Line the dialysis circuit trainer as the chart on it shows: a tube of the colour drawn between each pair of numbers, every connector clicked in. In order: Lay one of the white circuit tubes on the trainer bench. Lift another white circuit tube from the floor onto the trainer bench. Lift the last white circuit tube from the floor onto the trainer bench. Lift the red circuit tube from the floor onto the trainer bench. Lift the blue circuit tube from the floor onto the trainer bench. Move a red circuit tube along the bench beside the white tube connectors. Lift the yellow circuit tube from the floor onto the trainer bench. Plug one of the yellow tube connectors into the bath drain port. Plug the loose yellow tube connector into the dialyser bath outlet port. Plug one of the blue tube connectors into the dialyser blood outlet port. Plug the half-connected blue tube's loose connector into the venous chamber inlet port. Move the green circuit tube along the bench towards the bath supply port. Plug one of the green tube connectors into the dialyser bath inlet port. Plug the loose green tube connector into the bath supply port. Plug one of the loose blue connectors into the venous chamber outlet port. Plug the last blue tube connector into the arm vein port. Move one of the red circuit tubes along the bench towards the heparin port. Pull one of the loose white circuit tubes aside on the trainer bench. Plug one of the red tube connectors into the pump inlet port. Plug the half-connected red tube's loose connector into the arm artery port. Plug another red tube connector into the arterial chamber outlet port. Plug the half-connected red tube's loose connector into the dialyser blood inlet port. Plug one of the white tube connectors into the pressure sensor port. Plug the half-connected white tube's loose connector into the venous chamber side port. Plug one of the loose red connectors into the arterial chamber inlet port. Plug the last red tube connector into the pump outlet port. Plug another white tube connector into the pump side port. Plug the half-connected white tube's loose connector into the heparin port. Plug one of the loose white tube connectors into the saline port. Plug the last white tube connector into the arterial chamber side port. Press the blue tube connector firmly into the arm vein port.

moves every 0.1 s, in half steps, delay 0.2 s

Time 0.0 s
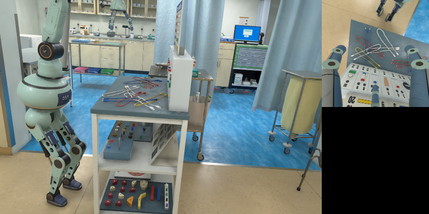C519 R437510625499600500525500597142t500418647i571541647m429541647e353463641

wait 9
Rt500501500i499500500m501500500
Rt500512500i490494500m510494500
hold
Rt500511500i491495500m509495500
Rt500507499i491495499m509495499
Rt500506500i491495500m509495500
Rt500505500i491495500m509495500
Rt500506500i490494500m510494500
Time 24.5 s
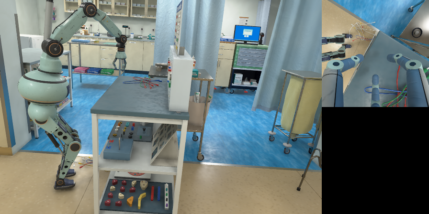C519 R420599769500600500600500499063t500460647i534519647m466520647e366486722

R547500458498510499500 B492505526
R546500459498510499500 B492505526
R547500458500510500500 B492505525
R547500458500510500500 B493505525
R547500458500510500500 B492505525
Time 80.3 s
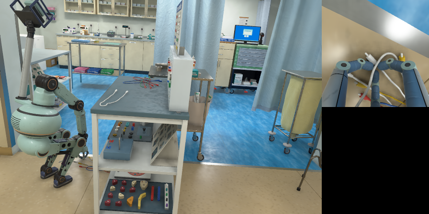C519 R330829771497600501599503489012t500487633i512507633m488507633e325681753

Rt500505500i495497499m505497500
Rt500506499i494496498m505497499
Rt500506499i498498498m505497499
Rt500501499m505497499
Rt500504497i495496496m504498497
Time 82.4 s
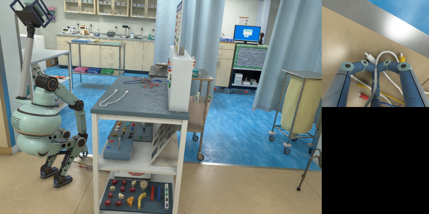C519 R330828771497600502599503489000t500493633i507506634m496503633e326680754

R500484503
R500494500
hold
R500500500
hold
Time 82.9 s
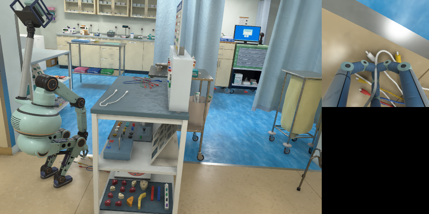C519 R330825772497600502599503489000t500493633i507506634m496503633e327676757

hold
hold
hold
hold
hold
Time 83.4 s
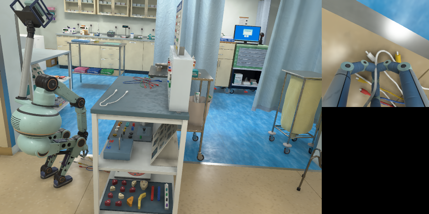C519 R330825772497600501599503489000t500493633i507506634m496503633e327676757

hold
hold
hold
hold
R500494500
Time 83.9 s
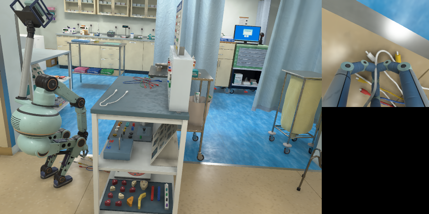C519 R330825772497600501599503489000t500493633i507506634m496503633e327676757

R500488503
R502484504
R502480504
R503474507
R501472506
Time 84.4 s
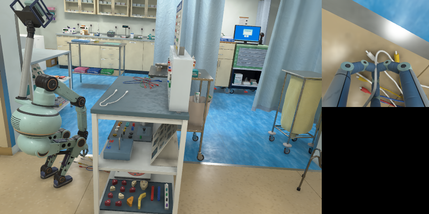C519 R330822773497600502599503490000t500493633i507506634m496503633e329672760

R504466508
R504462508
R505456511499502502500
R504454512
R505450513500502500500
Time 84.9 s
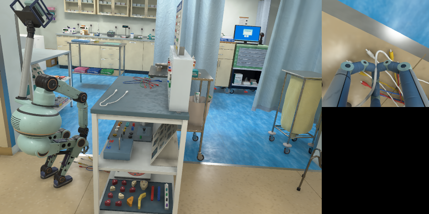C519 R331813775497600502599503489000t500493633i507506634m496503633e332662765

R507444515500504500500
R507438517
R509436519497506500500
R508432520497506500500
R508428520499508502500
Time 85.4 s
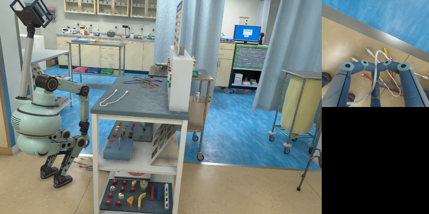C519 R333800778497600502599503487000t500493633i507506634m496503633e334650770

R508426520500508500500
R508426520499508502500
R509426519499510502500
R509426519499510502500
R509426519499510502500
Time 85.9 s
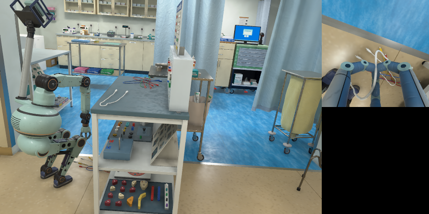C519 R335778784497600502598503479000t500493633i507506634m496503633e336627774

R507426517499512502500
R507424517500512500500
R507424515497512500500
R506424512497514500500
R505430511497514500500
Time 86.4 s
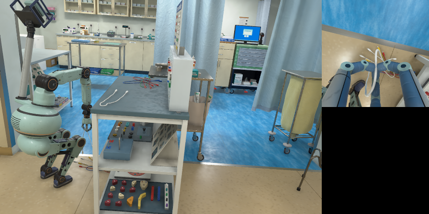C519 R337760789497600502595504470000t500493633i507506634m496503633e336611774

R503434510500512500500
R503440507500512500500
R502444504499512502500
R502452504499510502500
R502458504499508502500
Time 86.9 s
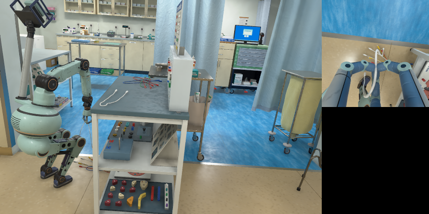C519 R338739792497600502590504457000t500493633i507506634m496503633e334590771

R502462501497508500500
R502468501498508499500
R500474500500506500500
R500480500
R500486500500502500500
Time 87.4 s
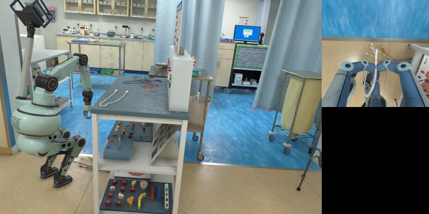C519 R338729792497600502587504450000t500493633i507506634m496503633e333582768

hold
R500498500
hold
hold
hold
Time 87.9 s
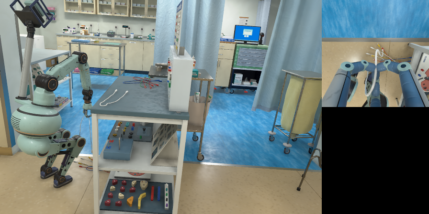C519 R338726792497600502586504449000t500493633i507506634m496503633e333580767

hold
hold
hold
hold
hold
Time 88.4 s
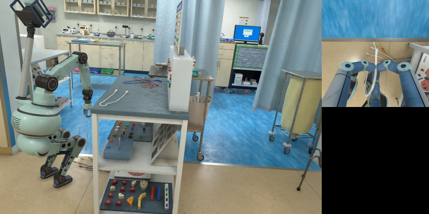C519 R338726792497600502586504449000t500493633i507506634m496503633e333580767

hold
hold
hold
hold
hold
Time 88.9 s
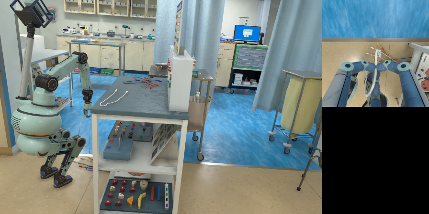C519 R338726792497600502586504449000t500493633i507506634m496503633e333580767

hold
hold
hold
hold
hold
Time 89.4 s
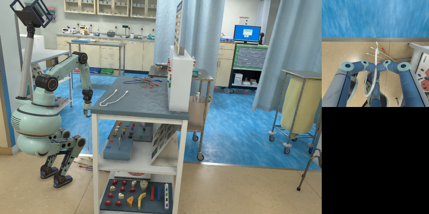C519 R338726792497600502586504449000t500493633i507506634m496503633e333580767

hold
hold
hold
hold
hold
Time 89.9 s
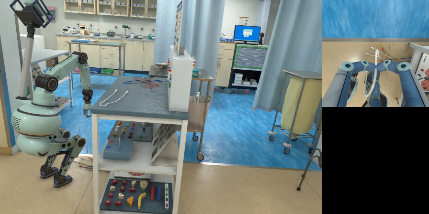C519 R338726792497600502586504449000t500493633i507506634m496503633e333580767

hold
hold
hold
hold
hold
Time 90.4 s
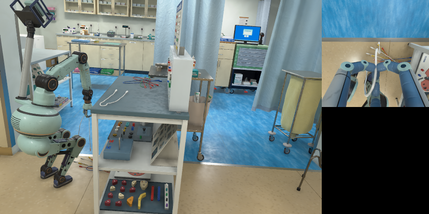C519 R338726792497600502586504449000t500493633i507506634m496503633e333580767

hold
hold
hold
hold
hold
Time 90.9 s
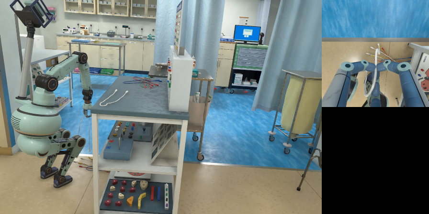C519 R338726792497600502586504449000t500493633i507506634m496503633e333580767

hold
hold
hold
hold
hold
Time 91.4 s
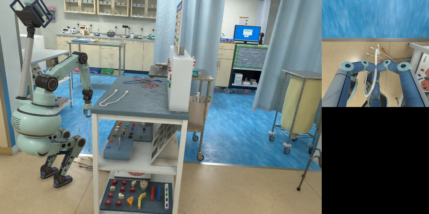C519 R338726792497600502586504449000t500493633i507506634m496503633e333580767

hold
hold
hold
hold
hold
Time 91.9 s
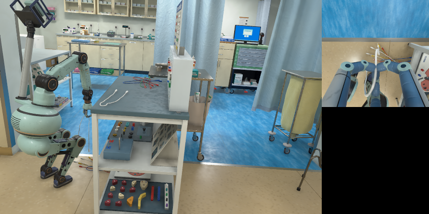C519 R338726792497600502586504449000t500493633i507506634m496503633e333580767

hold
R500490500
R502482501
R502474501
R502466501
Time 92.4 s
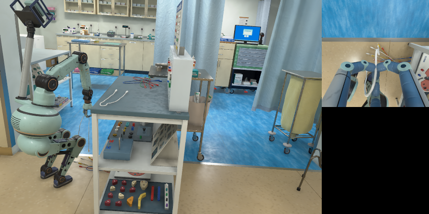C519 R338725792497600502586504449000t500493633i507506634m496503633e332578766

R503458500503500500500
R504452501
R503446500501500498500
R503438502501500498500
R504430501504500498500
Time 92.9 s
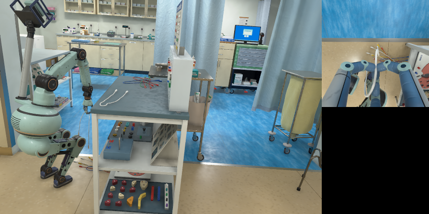C519 R339714792497600504586504449000t500493633i507506634m496503633e331568761

R506424499504500498500
R506416499504500498500
R506408502507500497500
R507402500507500497500
R508396499507502497500
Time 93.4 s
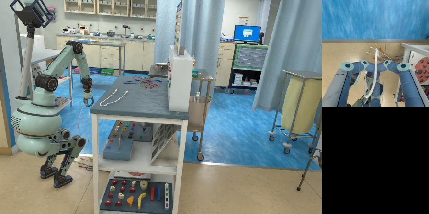C519 R340693793500600508586504449000t500493633i507506634m496503633e326552749

R511386498508502496500
R511380498509500494500
R511378498509500494500
R512378496509502494500
R515378496510502493500
